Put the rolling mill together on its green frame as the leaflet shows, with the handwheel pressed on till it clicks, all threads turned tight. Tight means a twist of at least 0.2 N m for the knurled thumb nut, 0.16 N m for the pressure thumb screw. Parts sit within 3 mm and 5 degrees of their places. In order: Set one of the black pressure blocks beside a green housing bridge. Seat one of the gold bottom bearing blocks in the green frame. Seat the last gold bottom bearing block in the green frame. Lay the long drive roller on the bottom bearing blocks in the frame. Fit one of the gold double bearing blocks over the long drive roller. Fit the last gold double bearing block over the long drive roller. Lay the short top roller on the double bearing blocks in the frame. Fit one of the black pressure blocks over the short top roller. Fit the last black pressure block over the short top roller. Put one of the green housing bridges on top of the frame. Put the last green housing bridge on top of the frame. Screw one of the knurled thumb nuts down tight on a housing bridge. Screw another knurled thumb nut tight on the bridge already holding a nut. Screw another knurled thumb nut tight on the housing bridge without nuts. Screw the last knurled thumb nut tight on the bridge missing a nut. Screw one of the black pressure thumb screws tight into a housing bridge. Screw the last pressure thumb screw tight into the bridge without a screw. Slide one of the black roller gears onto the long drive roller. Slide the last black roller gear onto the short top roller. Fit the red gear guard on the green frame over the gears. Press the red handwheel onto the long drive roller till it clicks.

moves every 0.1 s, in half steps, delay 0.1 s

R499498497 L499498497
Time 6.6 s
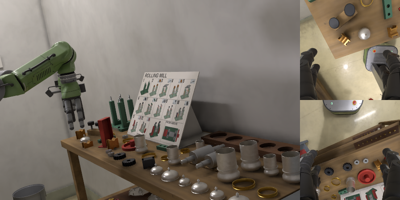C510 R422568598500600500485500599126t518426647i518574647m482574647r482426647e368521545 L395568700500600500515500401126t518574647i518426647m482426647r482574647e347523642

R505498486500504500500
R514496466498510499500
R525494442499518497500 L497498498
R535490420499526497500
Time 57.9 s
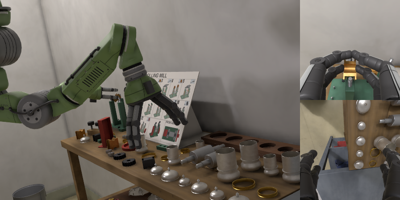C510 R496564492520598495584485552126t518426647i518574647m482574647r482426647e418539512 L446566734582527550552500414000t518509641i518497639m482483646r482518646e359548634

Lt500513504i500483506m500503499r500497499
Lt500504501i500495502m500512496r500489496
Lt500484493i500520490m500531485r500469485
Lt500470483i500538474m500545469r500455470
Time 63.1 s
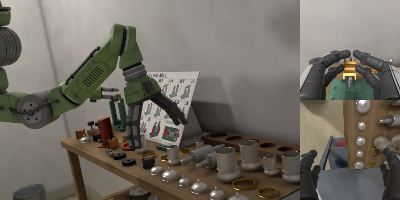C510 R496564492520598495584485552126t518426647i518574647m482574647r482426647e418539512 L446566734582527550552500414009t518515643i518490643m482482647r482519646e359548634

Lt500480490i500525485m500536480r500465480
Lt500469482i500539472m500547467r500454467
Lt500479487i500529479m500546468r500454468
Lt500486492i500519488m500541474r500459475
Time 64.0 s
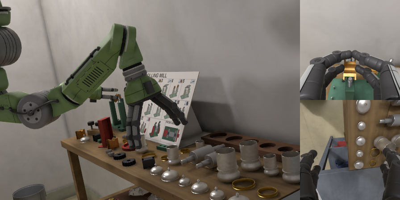C510 R496564492520598495584485552126t518426647i518574647m482574647r482426647e418539512 L446566734582527550552500414000t518510641i518496639m482482646r482518646e359548634

Lt500498500i500502500m500518493r500483494
Lt500479490i500527485m500536481r500465481
Lt500469482i500540471m500546468r500453468
Lt500478487i500529479r500454468
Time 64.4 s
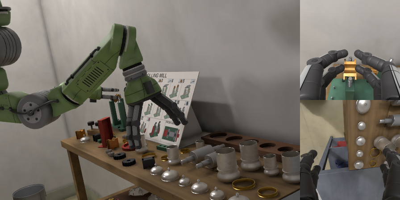C510 R496564492520598495584485552126t518426647i518574647m482574647r482426647e418539512 L446566734582527550552500414000t518510641i518494640m482483646r482518646e359548634

Lt500486492i500519488m500540474r500459474
Lt500492496i500511494m500533482r500466482
Lt500499499i500503499m500525488r500475488
Lt500505502i500494503m500516494r500484494
Lt500512504i500485506m500506498r500494498
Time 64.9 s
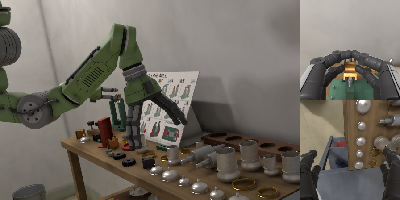C510 R496564492520598495584485552126t518426647i518574647m482574647r482426647e418539512 L446566734582527550552500414000t518509641i518497639m482483646r482518646e359548634

Lt500512504i500484506m500503499r500497499
Lt500499500i500501500m500515494r500484494
Lt500480491i500525486m500534482r500466482
Lt500469482i500540472m500546468r500453468
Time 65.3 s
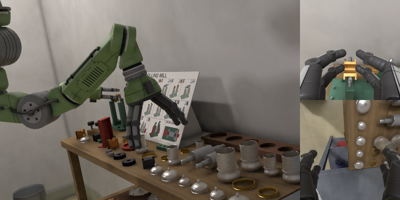C510 R496564492520598495584485552126t518426647i518574647m482574647r482426647e418539512 L446566734582527550552500414012t518516643i518488643m482482646r482519646e359548634

Lt500478487i500530479
Lt500485492i500520488m500541474r500458474
Lt500492496i500512494m500534482r500466482
Lt500498499i500504499m500526488r500474488
Lt500505502i500495503m500517494r500483494
Lt500511504i500486506m500507498r500493498
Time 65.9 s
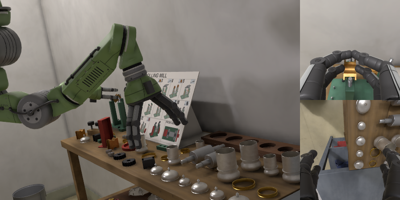C510 R496564492520598495584485552126t518426647i518574647m482574647r482426647e418539512 L446566734582527550552500414000t518509641i518497639m482483646r482518646e359548634

Lt500512504i500483506m500503499r500497499
Lt500499500i500499500m500516494r500484494
Lt500481491i500525486m500534482r500466482
Lt500469482i500540472m500546468r500453468
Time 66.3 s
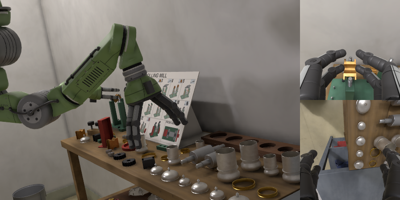C510 R496564492520598495584485552126t518426647i518574647m482574647r482426647e418539512 L446566734582527550552500414012t518516644i518487643m482482646r482518646e359548634

Lt500477486i500530478r500454468
Lt500485491i500520487m500541473r500459473
Lt500492495i500512494m500534481r500466481
Lt500498499i500504499m500526488r500474488
Lt500505502i500495503m500517494r500483494
Lt500511504i500486506m500507498r500493498
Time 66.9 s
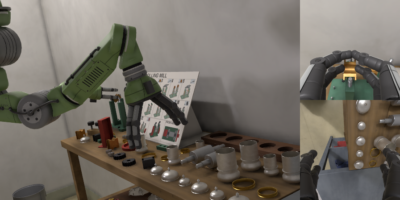C510 R496564492520598495584485552126t518426647i518574647m482574647r482426647e418539512 L446566734582527550552500414000t518509640i518497639m482483646r482518646e359548634

Lt500512504i500483506m500503499r500497499
Lt500499500i500499500m500516494r500484494
Lt500481491i500524486m500534482r500466482
Lt500469482i500540472m500547467r500453467
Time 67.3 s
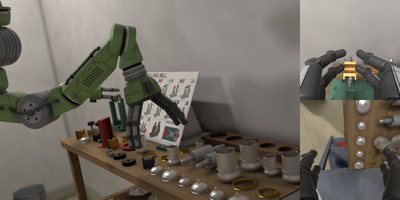C510 R496564492520598495584485552126t518426647i518574647m482574647r482426647e418539512 L446566734582527550552500414018t518519644i518485644m482482646r482519646e359548634

Lt500477487i500530479m500546468r500454468
Lt500485492i500520488m500542474r500459474
Lt500492495i500512494m500534481r500466481
Lt500498499i500504499m500526488r500474488
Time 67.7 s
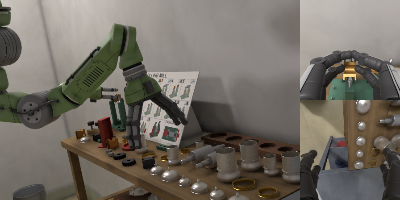C510 R497564492520598495584485552126t518426647i518574647m482574647r482426647e418539512 L446566734582527550552500414000t518507640i518498638m482483646r482517646e359548634

Lt500505502i500495503m500517494r500483494
Lt500511504i500486506m500507498r500493498
Lt500512504i500483507m500503499r500497499
Lt500499500i500499500m500516494r500484494
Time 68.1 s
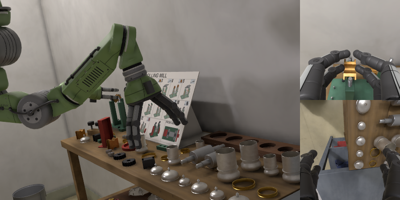C510 R496564492520598495584485552126t518426647i518574647m482574647r482426647e418539512 L446566734582527550552500414010t518516643i518489643m482482647r482519646e359548634

Lt500481491i500525486m500534482r500466482
Lt500469482i500540471m500547467r500453467
Lt500478486i500530478r500454468
Lt500485491i500520487m500542473r500459473
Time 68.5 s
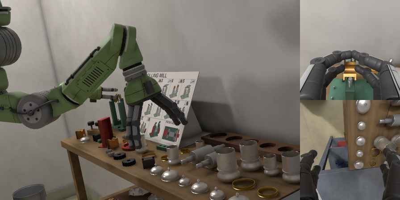C510 R497564492520598495584485552126t518426647i518574647m482574647r482426647e418539512 L446566734582527550552500414000t518507640i518498637m482483646r482517646e359548634

Lt500492496i500512494m500534481r500466481
Lt500498499i500503499m500526488r500474488
Lt500505502i500495503m500517493r500483493
Lt500511504i500486506m500507498r500493498
Lt500512504i500483507m500503499r500497499
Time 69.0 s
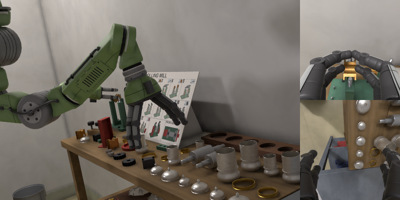C510 R496564492520598495584485552126t518426647i518574647m482574647r482426647e418539512 L446566734582527550552500414000t518510641i518496639m482482646r482518646e359548634

L496500495t500510503i500486505m500501499r500499499
L493502493t500508502i500489503m500497500r500503500
Lt500507501i500491501m500494500r500506500
Lt500504502m500494501r500506501
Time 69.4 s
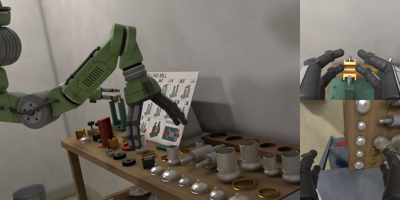C510 R496564492520598495584485552126t518426647i518574647m482574647r482426647e418539512 L446567733582527550552500414028t518523645i518479646m482480646r482520646e358549633

Lt500502501m500496500
Li500499500m500498500
Lt500499500
hold
Li500501500
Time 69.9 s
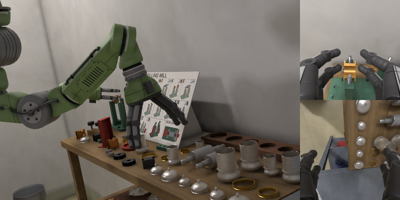C510 R497564492520598495584485552126t518426647i518574647m482574647r482426647e418539512 L445567733582527550552500414038t518527647i518473646m482475647r482526647e358549633

Lt500499500
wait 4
L498498496
hold
hold
L498498499
hold
L498498499501500498500
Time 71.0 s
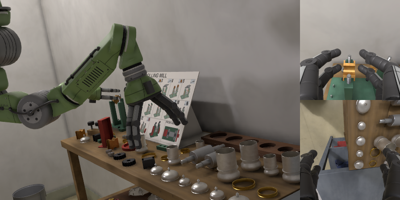C510 R496564492520598495584485552126t518426647i518574647m482574647r482426647e418539512 L445567732582527550552500414036t518526647i518474646m482475647r482526647e358549633

L498502496508502488500
L495508497513502477500
L494510498515500474500
L496508499516500472500
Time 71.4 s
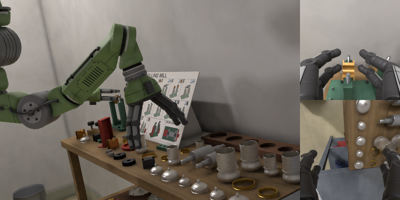C510 R496564492520598495584485552126t518426647i518574647m482574647r482426647e418539512 L445567732585518550551500414036t518526647i518474646m482475647r482526647e357553632

L495510497516500472500
L495510497517500471500
L495510497517500471500
L496508499515500474500t500497500i500502500m500503500r500496500
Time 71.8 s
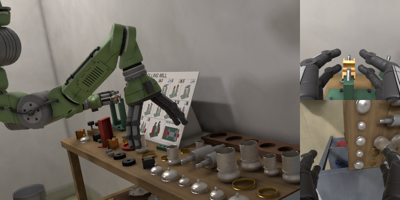C510 R496564492520598495584485552126t518426647i518574647m482574647r482426647e418539512 L445569732586495551551500414036t518526647i518474646m482475647r482526647e357562631

L496504499511500483500t500492500i500508500m500508500r500491500
Lt500489500i500511500m500511500r500489500
Lt500491497i500513496m500513496r500487495
Lt500481491i500528487m500529486r500471485
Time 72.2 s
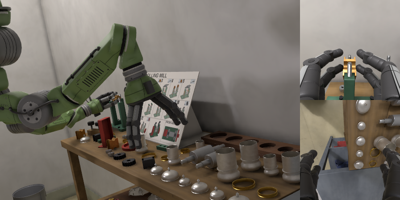C510 R497564492520598495584485552126t518426647i518574647m482574647r482426647e418539512 L444570732584480550551501414022t518518647i518480646m482480647r482519647e358565633

Lt500474484i500537476m500542473r500458472
Lt500480488i500528482m500541474r500459474
Lt500487493i500518489m500537479r500463479
L497498498t500494496i500510495m500529485r500471485
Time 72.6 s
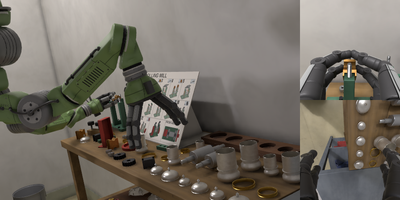C510 R497564492520598495584485552126t518426647i518574647m482574647r482426647e418539512 L444570732584480550551501414000t518507641i518497639m482482646r482517646e358565633

Lt500500499i500501500m500520492r500480492
Lt500507502i500491503m500510496r500489496
Lt500511504i500484506m500503499r500497499
Li500486505
Lt500493497i500509496m500521491r500479491
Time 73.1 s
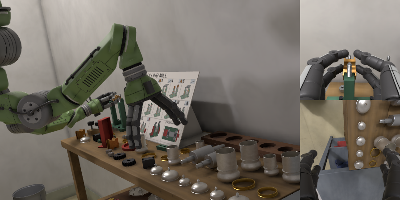C510 R496564492520598495584485552126t518426647i518574647m482574647r482426647e418539512 L444570732584480550551501414014t518516644i518486644m482481646r482518646e358565633

Lt500476487i500532481m500538478r500462478
Lt500470482i500539472m500546468r500454468
L497496498497500501500t500481488i500526481m500545469
L498490499495500504500t500487493i500518489m500539477r500461476
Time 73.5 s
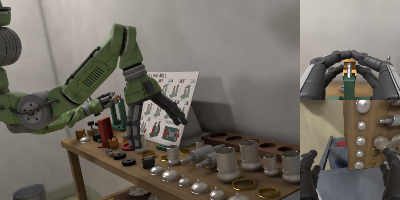C510 R497564492520598495584486552126t518426647i518574647m482574647r482426647e418539512 L444570732585481550551500414000t518507640i518497638m482482645r482517645e358565633

L498482499493500510500t500493496i500510495m500532484r500468483
L500476500490502518500t500500499i500502500m500523490r500477490
L502476501486502524500t500506502i500493503m500514495r500486495
L503480502483500529500t500512504i500483506m500504499r500496499
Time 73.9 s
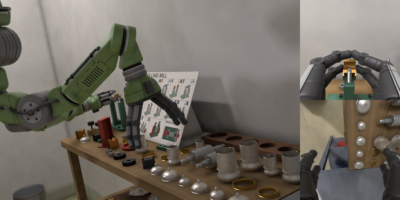C510 R496564492520598495584485552126t518426647i518574647m482574647r482426647e418539512 L445567732586492550550500413000t518509641i518496639m482482646r482517646e357563632

L503484502483498529500t500511504i500484506m500503499r500497499
L503488502483500529500t500495498i500507497m500522491r500478491
L503492502481500531500t500476488i500531481m500539478r500461477
L503494502481500531500t500470483i500540473m500546469r500454468
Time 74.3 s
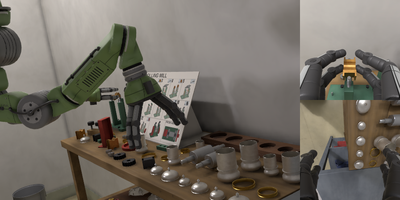C510 R496564492520598495584485552126t518426647i518574647m482574647r482426647e418539512 L446565733585517549550500414008t518513642i518490642m482482646r482517646e357555632

L503496502483500529500t500481488i500526482
L503496502483500529500t500488493i500517490m500539477r500461476
L502496504484498528500t500494497i500509496m500532484r500468484
L502498501489498517500t500501500i500501500m500523490r500477490
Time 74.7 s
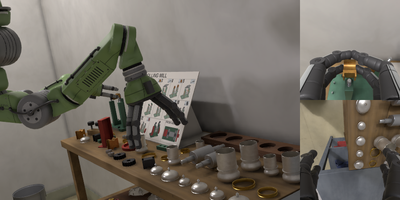C510 R496564492520598495584485552126t518426647i518574647m482574647r482426647e418539512 L447566733579542546550500414000t518507640i518497638m482482645r482517646e360545636

L498498499495500507500t500507502i500492504m500514495r500486495
Lt500513504i500483507m500504499r500496499
L498494499t500511504i500483506m500503499r500497499
Lt500494498i500507496m500522491r500478490
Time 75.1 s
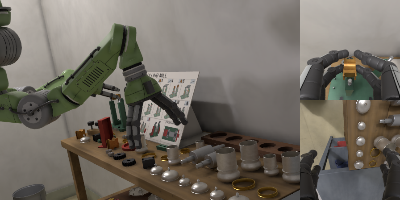C510 R496564492520598495584485552126t518426647i518574647m482574647r482426647e418539512 L447566734576547545551499414015t518517643i518486644m482481646r482518646e362542638

Lt500476488i500531481m500539478r500461477
Lt500470483i500540473m500546469r500454468
Lt500481489i500525483
Lt500488493i500516490m500539476r500461476
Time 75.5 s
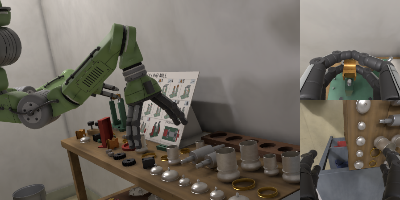C510 R497564492520598495584485552126t518426647i518574647m482574647r482426647e418539512 L447566734576547545551499414000t518507640i518498637m482482646r482517645e362542638

Lt500494496i500508496m500532483r500468483
Lt500501500i500500501m500523490r500477490
Lt500507503i500491505m500514495r500486495
Lt500513505i500482507m500504499r500496499
Lt500509504i500486506m500505499r500495499
Lt500491496i500512494m500525488r500475488
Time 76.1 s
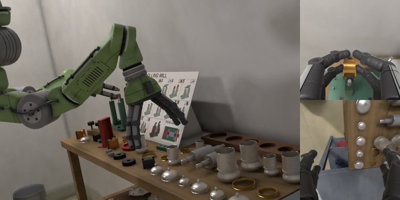C510 R496564492520598495584485552126t518426647i518574647m482574647r482426647e418539512 L447566734576547545551499414009t518515643i518489642m482481646r482518646e362542638

Lt500473486i500535478m500542474r500459474
Lt500471483i500538473m500546468r500454467
Lt500482489i500524483m500545470r500455469
Lt500489494i500515491m500538478r500462478
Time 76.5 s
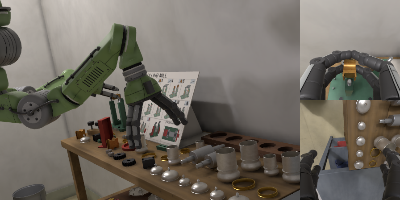C510 R496564492520598495584485552126t518426647i518574647m482574647r482426647e418539512 L447566734576547545551499414000t518507640i518497638m482482645r482517645e362542638

Lt500495497i500507497m500530485r500470485
Lt500502500i500499501m500522491r500479491
Lt500508503i500490505m500512496r500488496
Lt500513505i500482507m500503499r500497499
Lt500505502i500492503m500512496r500489496
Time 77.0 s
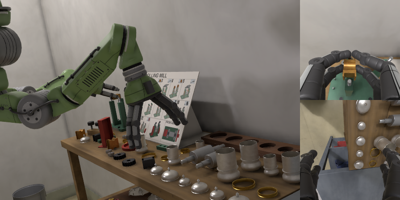C510 R496564492520598495584485552126t518426647i518574647m482574647r482426647e418539512 L447566734576547545551499414005t518513642i518492641m482481646r482518646e362542638

Lt500486494i500518490m500531485r500470485
Lt500471484i500538475m500545471r500455470
Lt500475485i500534476m500546468r500454468
Lt500484491i500521486m500543472r500457472
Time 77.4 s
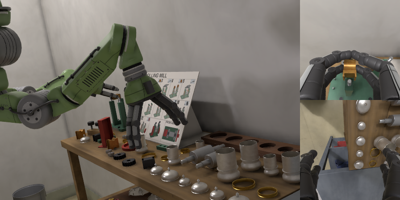C510 R496564492520598495584485552126t518426647i518574647m482574647r482426647e418539512 L447566734576547545551499414000t518507640i518498637m482482646r482517646e362542638

Lt500491495i500513493m500536480r500464480
Lt500497499i500504499m500528487r500472487
L497500498502500497500t500504501i500496502m500519492r500481492
L497500498505498496500t500510503i500487505m500509497r500491497
Lt500513504i500482507m500503499r500497499
L498498496501500498500t500503502i500494503m500512496r500488496
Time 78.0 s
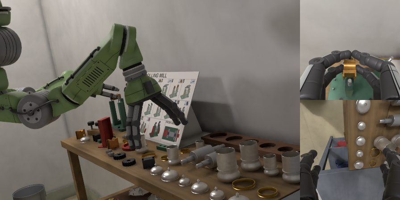C510 R496564492520598495584485552126t518426647i518574647m482574647r482426647e418539512 L447566734576545546551500414003t518512642i518493640m482481646r482518646e362543637

Lt500484494i500520490m500531485r500469485
Lt500470484i500539474m500545471r500455470
Lt500475485i500534476m500546469r500454468
L498498499t500484490i500521486m500543472r500457472
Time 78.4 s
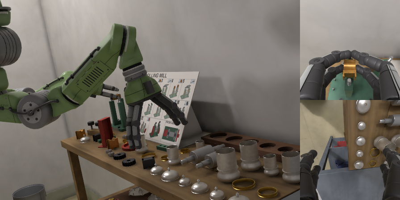C510 R496564492520598495584485552126t518426647i518574647m482574647r482426647e418539512 L447566733577545546551500414000t518507640i518497638m482482646r482517646e361543637

Lt500491495i500513493m500536480r500464480
Lt500497498i500505498m500528487r500472486
Lt500504501i500496502m500519492r500481492
Lt500510504i500487506m500509497r500491497
Lt500513505i500482507m500503499r500497499
Lt500503502i500494503m500512496r500488496
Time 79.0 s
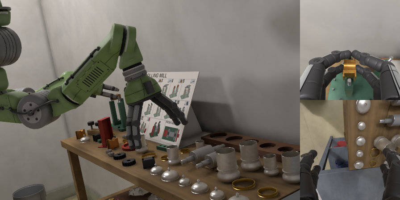C510 R496564492520598495584485552126t518426647i518574647m482574647r482426647e418539512 L447566733577545546551500414003t518512642i518493641m482481646r482518646e361543637

Lt500484493i500520489m500531485r500469485
L498500499t500470483i500539474m500545471r500455470
L498504499499502502500t500475485i500534476m500546469r500454468
L497508498497502501500t500485490i500521486m500543472r500457471
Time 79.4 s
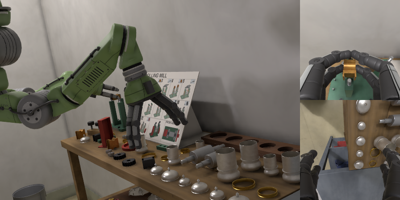C510 R496564492520598495584485552126t518426647i518574647m482574647r482426647e418539512 L447566733577545546551500414000t518507640i518497638m482482646r482517646e361543637

L497510498t500491495i500513493m500536480r500464480
L498508499t500497498i500505498m500528486r500472486
Lt500504501i500496502m500519492r500481492
Lt500510504i500487506m500509497r500491497
